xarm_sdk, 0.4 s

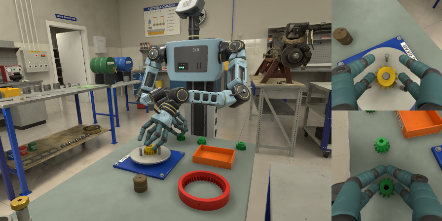R 381 52 44, 14 66 -74, 98 -20 0, 0, tips 19 -8 130, 19 6 130, -19 20 131, -19 -22 131. L 625 9 79, 61 -33 -72, -47 -88 0, 40, tips 19 28 132, 19 -28 132, -19 -29 131, -19 30 131. Base. Camera 1226 390 382, -87 -43 -25, -44 90 -3
right.set_servo_cartesian([381.2, 52.4, 44.4, 179.8, -42.5, 78.4])
right.set_gripper_position(0)
right.move_thumb(18.6, -7.6, 130.3)
right.move_index(18.6, 5.7, 130.3)
right.move_middle(-18.6, 19.9, 131.0)
right.move_ring(-18.6, -21.8, 130.8)
left.set_servo_cartesian([624.6, 9.1, 79.1, 179.7, -43.9, -27.5])
left.set_gripper_position(302)
left.move_thumb(18.6, 28.3, 131.6)
left.move_index(18.6, -27.5, 131.8)
left.move_middle(-18.6, -29.4, 131.0)
left.move_ring(-18.6, 29.5, 131.2)
base.move(0.0, 0.0, 0.0)

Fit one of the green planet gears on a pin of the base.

right.set_servo_cartesian([381.2, 52.4, 44.5, 179.8, -42.5, 78.4])
right.move_thumb(18.6, -6.0, 129.6)
right.move_index(18.6, 2.6, 128.7)
right.move_middle(-18.6, 14.8, 129.1)
right.move_ring(-18.6, -17.3, 129.9)
left.set_servo_cartesian([624.4, 9.5, 84.3, 179.6, -43.9, -27.5])
left.set_gripper_position(356)
left.move_thumb(18.6, 31.1, 131.0)
left.move_index(18.6, -31.5, 130.7)
left.move_middle(-18.6, -33.2, 131.0)
left.move_ring(-18.6, 31.0, 131.2)
base.move(0.0, 0.1, 0.0)
